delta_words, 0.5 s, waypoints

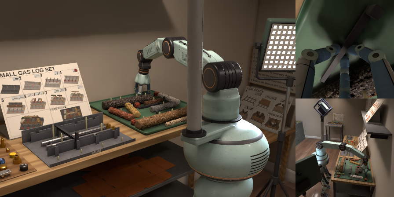R -22 616 1999, -7 99 7, 75 10 -66, 16, tips 0 -18 148, 11 8 147, -14 8 147. Base. Camera 636, 1 30 95, 100 -3 0

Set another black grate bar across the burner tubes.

R up 8 tipaway 0 close 16t500515494i489490492m513491493 B500500500
